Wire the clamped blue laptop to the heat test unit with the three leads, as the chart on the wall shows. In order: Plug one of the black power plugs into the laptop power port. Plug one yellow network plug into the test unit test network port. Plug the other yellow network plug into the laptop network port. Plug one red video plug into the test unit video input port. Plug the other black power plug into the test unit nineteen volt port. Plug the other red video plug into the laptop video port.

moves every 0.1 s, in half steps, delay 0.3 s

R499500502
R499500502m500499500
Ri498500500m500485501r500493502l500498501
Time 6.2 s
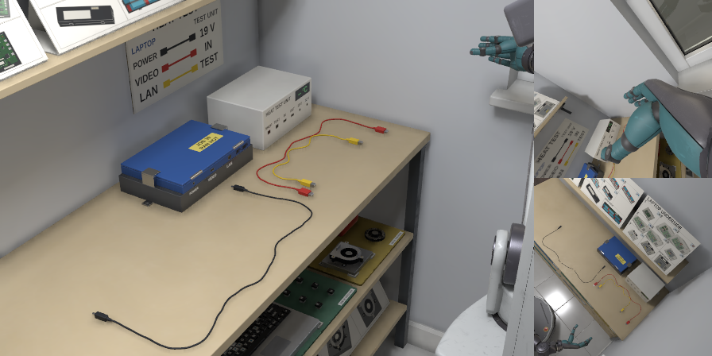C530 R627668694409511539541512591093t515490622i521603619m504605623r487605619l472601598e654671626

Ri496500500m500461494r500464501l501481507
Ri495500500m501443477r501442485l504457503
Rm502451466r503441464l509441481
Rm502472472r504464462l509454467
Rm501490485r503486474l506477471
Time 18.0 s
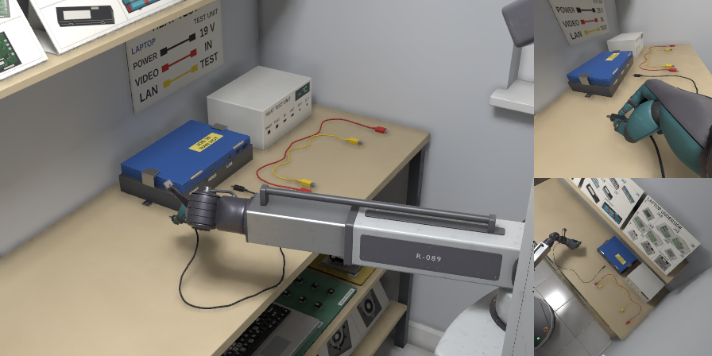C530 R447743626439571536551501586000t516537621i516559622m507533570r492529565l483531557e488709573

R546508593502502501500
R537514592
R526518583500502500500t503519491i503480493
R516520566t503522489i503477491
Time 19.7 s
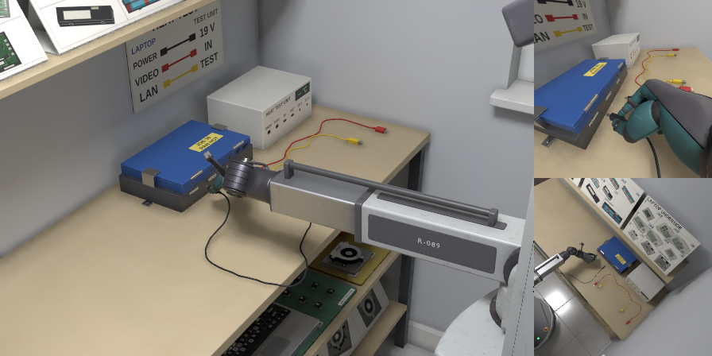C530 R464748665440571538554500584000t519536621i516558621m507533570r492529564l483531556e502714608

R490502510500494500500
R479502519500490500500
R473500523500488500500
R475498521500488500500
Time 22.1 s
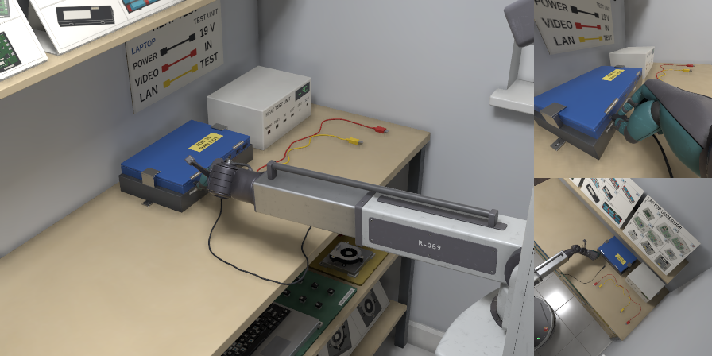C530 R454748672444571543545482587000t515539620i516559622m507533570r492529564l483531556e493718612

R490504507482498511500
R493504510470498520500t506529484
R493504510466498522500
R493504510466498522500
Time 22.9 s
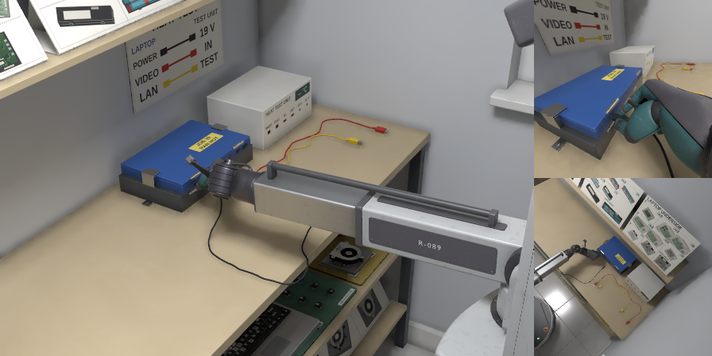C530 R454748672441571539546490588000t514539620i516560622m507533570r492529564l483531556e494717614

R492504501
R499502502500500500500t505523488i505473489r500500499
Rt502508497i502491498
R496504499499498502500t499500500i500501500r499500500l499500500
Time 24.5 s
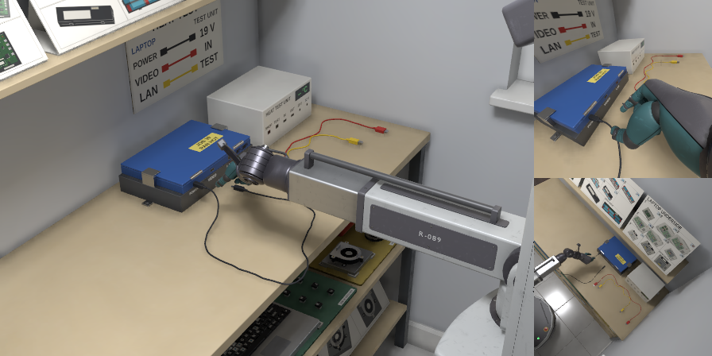C530 R472738660436570532545500589014t515524622i515572623m507534580r492530574l483531565e512706606

R575490455m499502502l500501504
R560492465
R534496480
hold
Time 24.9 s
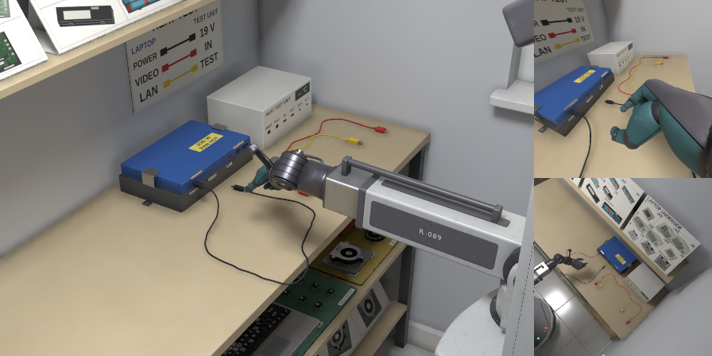C530 R490735649436570532545500589015t515523622i515572623m507535585r491531577l482532568e530703594

hold
Rl500500501
hold
hold
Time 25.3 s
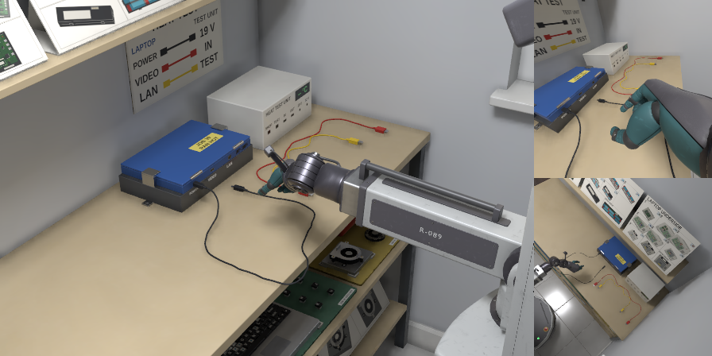C530 R496734645436570532545500589016t515523622i515572623m506536586r491531578l482532570e538702589

R502496501
R502486501e500486500
R500472503e500472500
R500460503e499460502
R500450503e500450500
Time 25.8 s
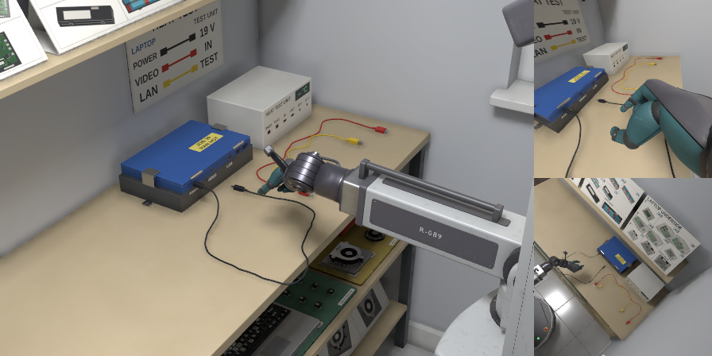C530 R496733645437570532545501589016t515523622i515572623m506537586r491531578l482532570e538702589

R500450503e500450500
R500456503e500456500
R500460503e500460500
R500460503e500460500
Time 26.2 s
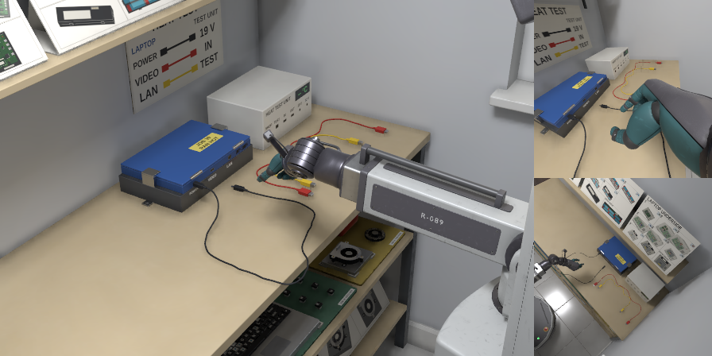C530 R496724645436570532545501589016t515523622i515572623m506537586r491531578l482532570e538694589

R500460503e500460500
R500462503e500462500
R500464503e500464500
R502468501e500466500
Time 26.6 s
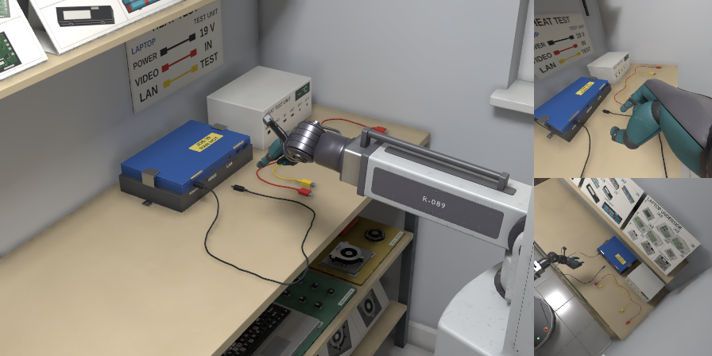C530 R496715645437570532545501589016t515523622i515572623m506537586r491531578l482532570e538684589

R502472501e500468500
R500480503e498478499
hold
hold
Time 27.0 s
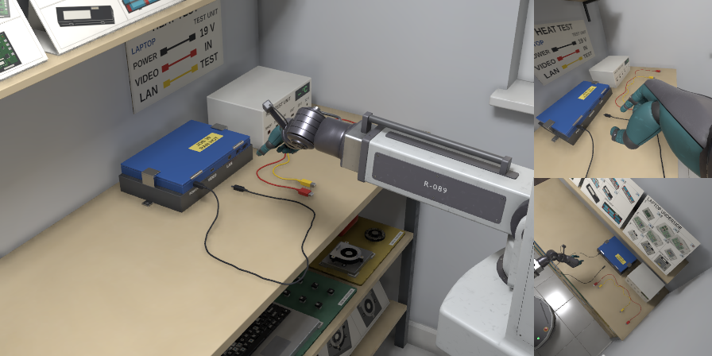C530 R496707645437570532545500589016t515523622i515572623m506537586r491531578l482532570e538676589

hold
hold
hold
B502497502
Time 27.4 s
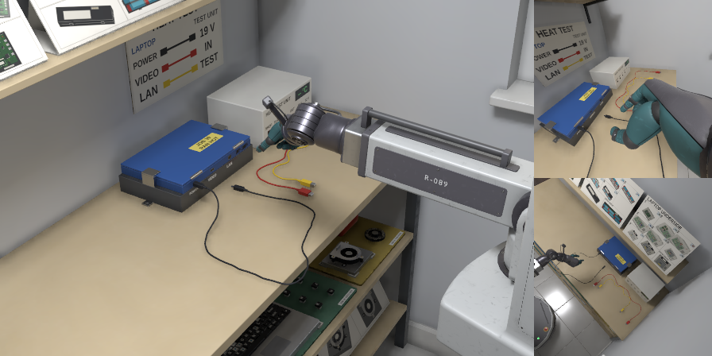C530 R496705645437570532545500589016t515523622i515572623m506537586r491531578l482532570e538674589

B508489507
B514480512
B521471518
B526464522
B531458526
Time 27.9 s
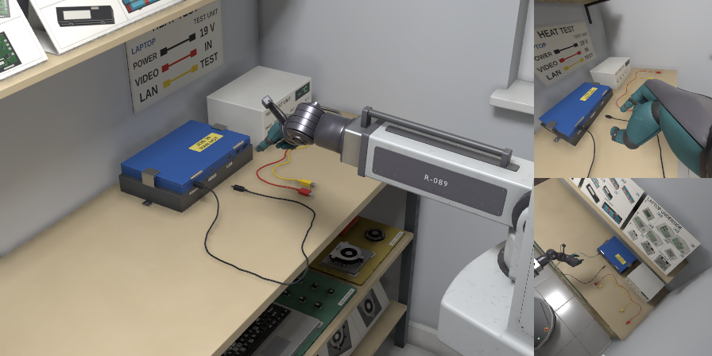C530 R495705645436570532545500590016t515523622i515572623m506537586r491531578l482532570e538673590

B535453530
B537450531
B539447533
B540447534
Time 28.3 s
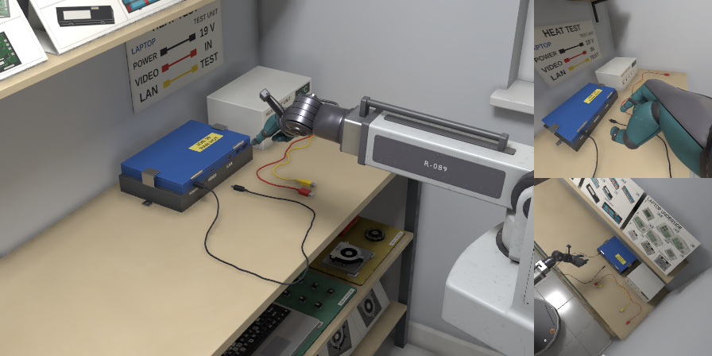C530 R492705655434570527539500592016t515523622i515572623m506537586r491531578l482532570e538674603

B539448533
B537450531
B533455528
B529461525
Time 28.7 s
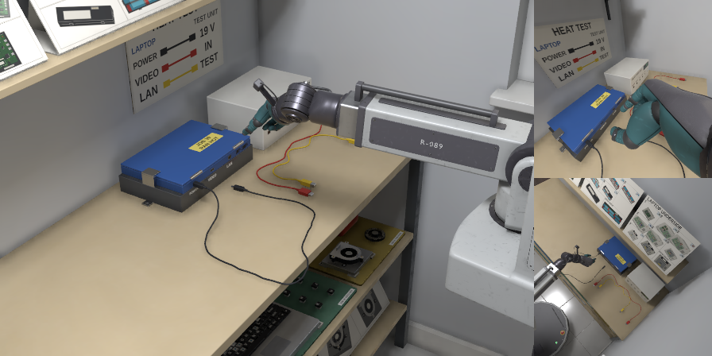C530 R486705668432570521529501596016t515523622i515572623m506537586r491531578l482532570e537673620

B524467521
R499500498 B518474516
B512483511
B505493505
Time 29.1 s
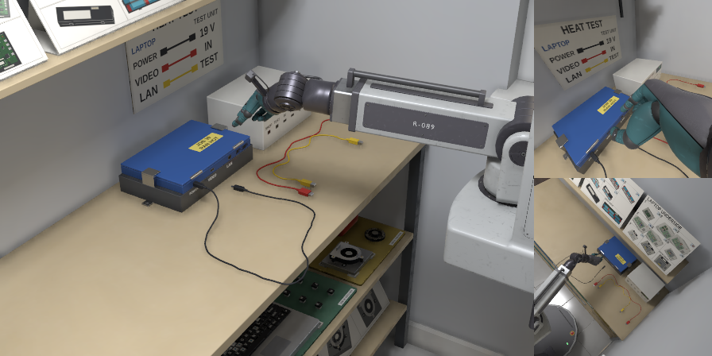C530 R479705680430570514521501598016t515523622i515572623m506537586r491531578l482532570e534673636

hold
hold
hold
hold
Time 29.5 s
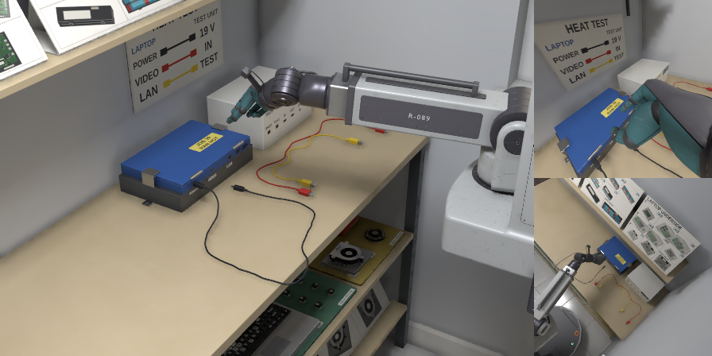C530 R476705684430570512517501598016t515523622i515572623m506537586r491531578l482532570e532673642

R503508508499488496500
R508514511500474490500
R515520516499464486500
R518524517499458486500
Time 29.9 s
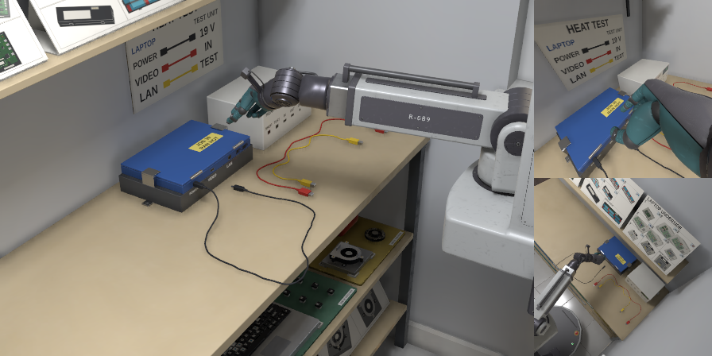C530 R476705683430570512518500598016t515523622i515572623m506537586r491531578l482532570e532673642

R520526517501452484500
R522528519504448485500
R524530519504446485500
R525532516505446486500
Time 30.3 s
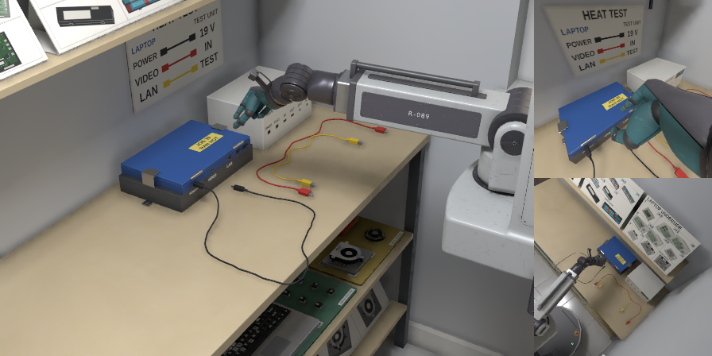C530 R479710685436577495493500600016t515523622i515572623m506537586r491531578l482532570e539675650

R525532516508444487500
R525532514509442488500
R525532514509444488500
R525534514510444490500
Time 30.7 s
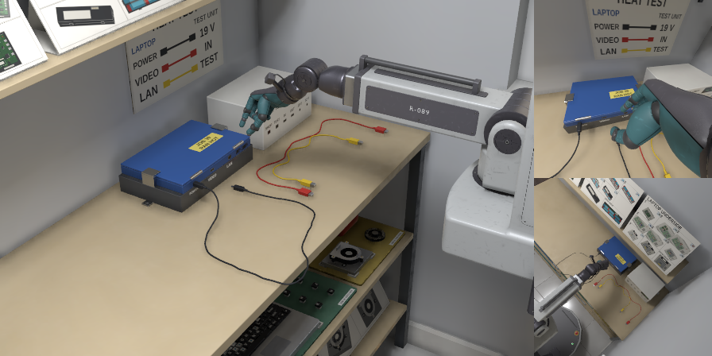C530 R484716687451583475455500589016t515523622i515572623m506537586r491531578l482532570e545677663

R526532511513444490500
R526532511513444490500
R526532511514444492500
R526532511515446494500
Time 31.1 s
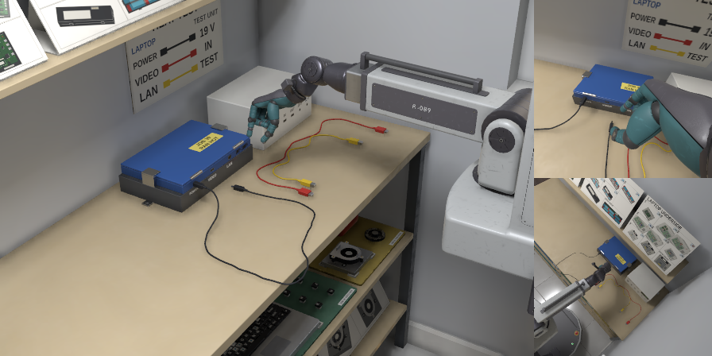C530 R491724690471589464423500563016t515523622i515572623m506537586r491531578l482532570e548680677

R527532510516446495500
R527532510515444496500
R527532510516446498500
R524532509517446500500
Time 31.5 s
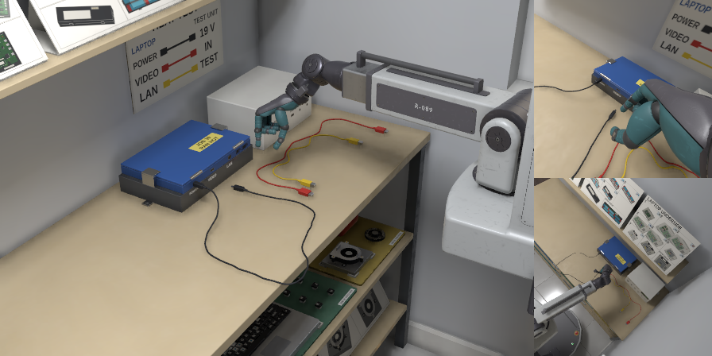C530 R497731691490594466404500527016t515523622i515572623m506537586r491531578l482532570e548684687

R527530510517446502500
R530528510515446504500
R533528510514444505500
R531528512511444504500
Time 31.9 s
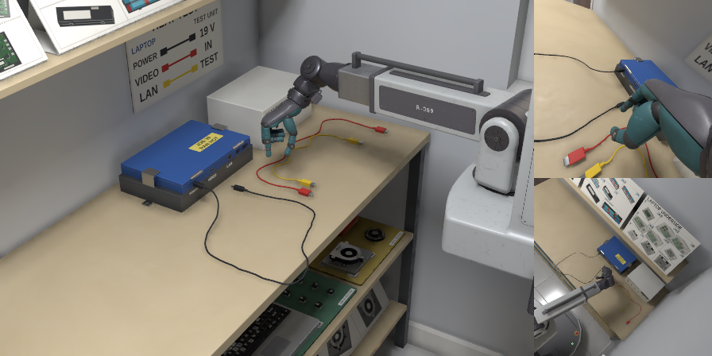C530 R504738693503597477401500485016t515523622i515572623m506537586r491531578l482532570e546688695

R531526512508446504500
R531524512505448504500
R528522511503454500500
R526518511500460497500
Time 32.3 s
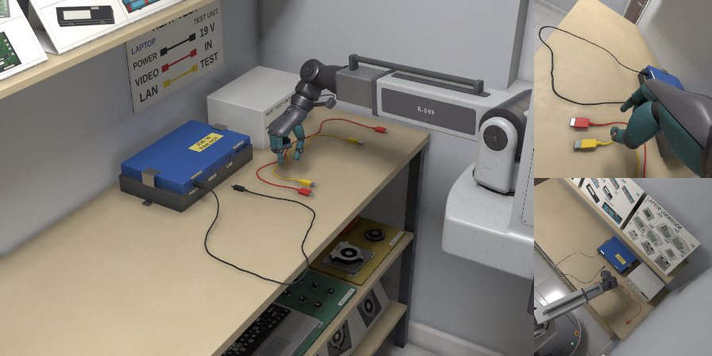C530 R511744696506599490415500447016t515523622i515572623m506537586r491531578l482532570e546692701

R527518512498470497500
R528516514498482497500
R519510508499492498500
hold
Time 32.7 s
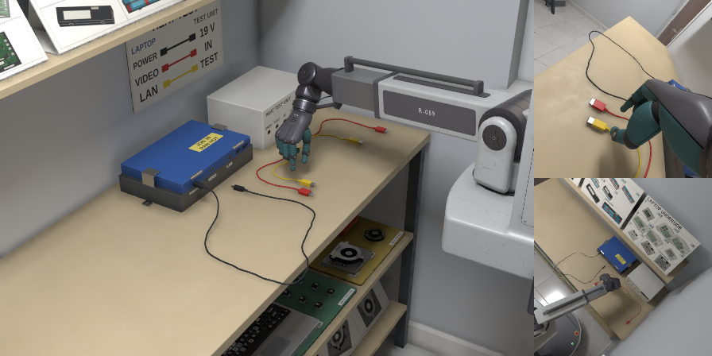C530 R517749698507600495439500421016t515523622i515572623m506537586r491531578l482532570e544696706

hold
hold
hold
R496518495500502500500
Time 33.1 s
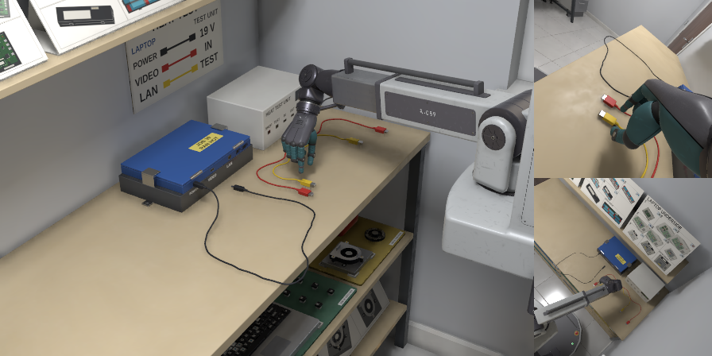C530 R521751699508599494446500416016t515523622i515572623m506537586r491531578l482532570e545698709

R496534488500504500500
R497540490500504500500
R498536494500504500500
R499530496
R499524498
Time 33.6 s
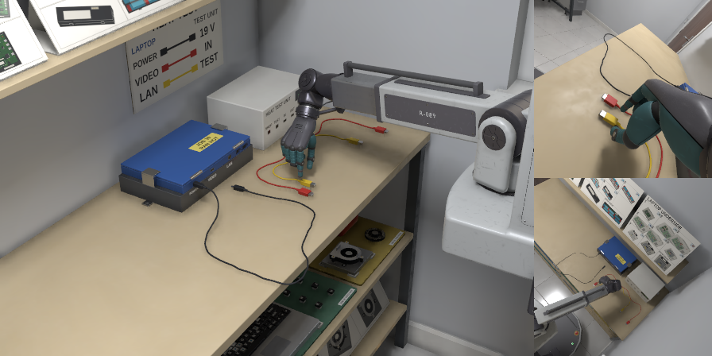C530 R521755698509599494445500416016t515523622i515572623m506537586r491531578l482532570e545701708

R498512501
hold
hold
R503502500t500503500i501492499
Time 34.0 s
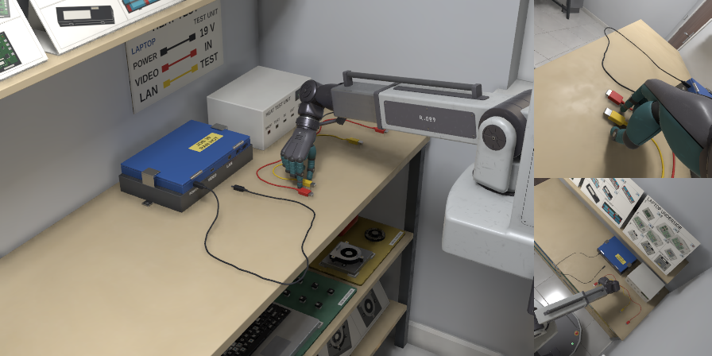C530 R521762697508599494444500417016t515523622i515572623m506537586r491531578l482532570e545706707

R504500499t500505500i501491499
R502500499
Rt501504500i500499500
Rt500504500
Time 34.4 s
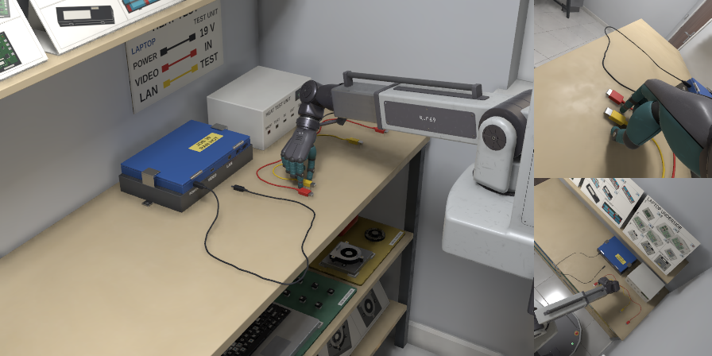C530 R521762697509599495444500417013t514524622i515567623m506537586r491531578l482532570e545706706

Rt500504500i499500500
Rt500504500i500499500
Rt501509498i501493499m500499499r500500499l500500499
Rt502519493i503481495m501498496r500499496l501499497
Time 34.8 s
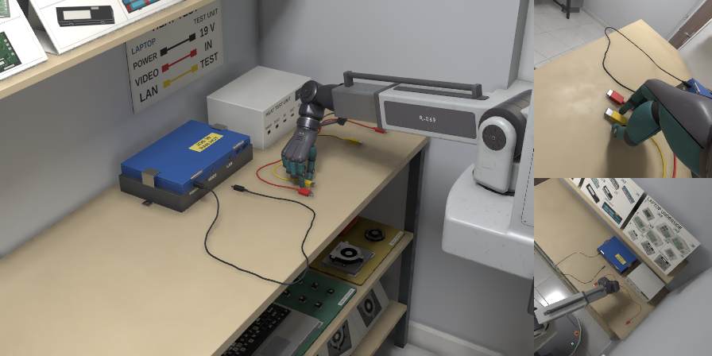C530 R521762697508599494444500417006t515529622i516564623m506537586r491531578l482532570e545706706

Rt503529487i505471489l501499496
R500496503t505534481i507465483m500498496r500499496l502499496
R500480503m500498496r500499496l502500496
R501464504500502500500t505535480i507464481m500499496r500499496l501500496
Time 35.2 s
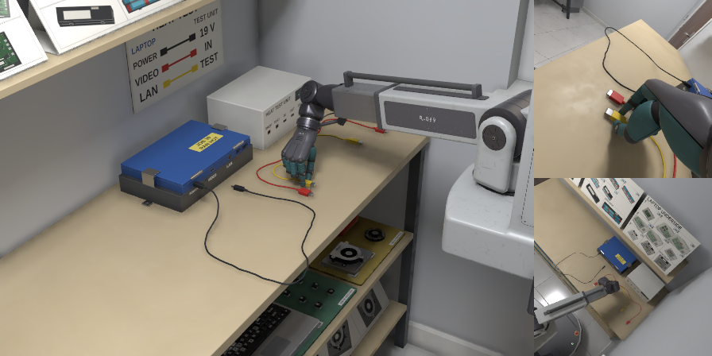C530 R521762697508599494444500417000t516535621i516560622m506535584r492531576l482531568e545706706

R502466506500512500500m500499496r500499496l501499496
R500478507500524500500m500499496r500499496l500499496
R500482510500534500500t506536480i507464482m500499496r500499496
R501482512500542500500t507536479i507465482m500499496r500499496l500500498
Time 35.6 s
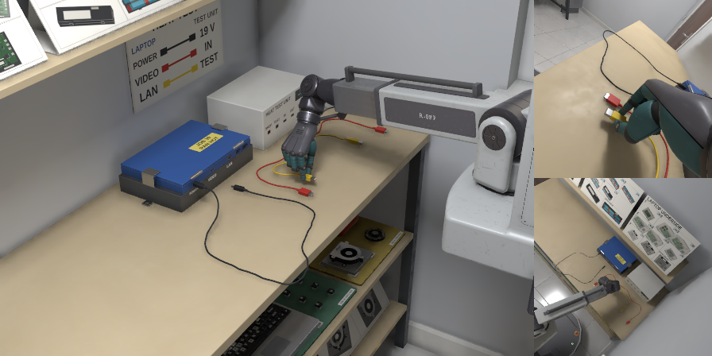C530 R521756697508599494442500418000t515536621i516559622m507533579r492529572l484531562e546703707

R504480515500548500500m500499496r500499496l500501498
R504482519500552500500
R505484524500556500500i507464482m500500497r500500497
R505486526501556502500
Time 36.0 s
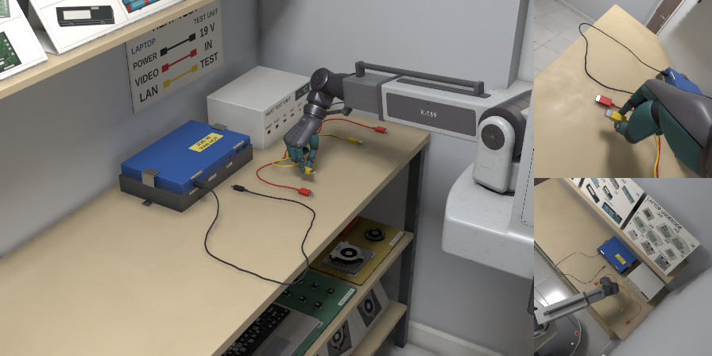C530 R522752699507599492422500437000t514536621i516559622m507532574r492528568l483530558e552699705

R506490528501554502500
R506492528500554500500
R507494530500556500500
R507494530503556500500
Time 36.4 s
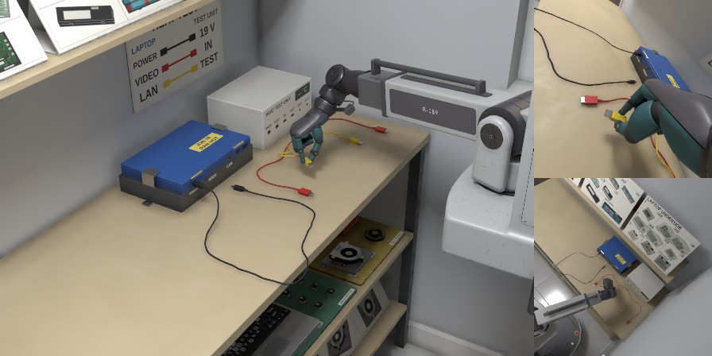C530 R523749704503599490403500474000t514536621i516559622m507532571r492528565l483531557e561696701

R506496528503554500500t508535479m500501499r500501498
R506498528502554499500
R506498531500554500500
R506498531500556500500
